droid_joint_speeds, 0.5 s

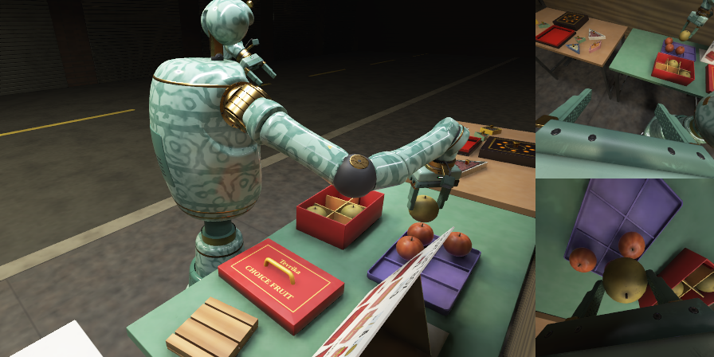R joints 46 63 -32 84 117 -117 -20, 465 -466 177, 6 16 -99, -93 36 0, 73. L joints -2 71 45 122 -100 103 -60, 367 363 418, 51 -58 -63, -82 -56 -13, 110. Torso joints 419. Base. Camera -275 -1036 637, 38 83 -41, 91 -42 -1

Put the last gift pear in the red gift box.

[0.10, -0.19, -0.29, 0.57, -0.09, 0.04, 0.73, 0.38, 0.00, 0.00, 0.00, 0.00, 0.00, 0.00, 0.00, 0.00, 0.000, 0.000, 0.000, 0.000]
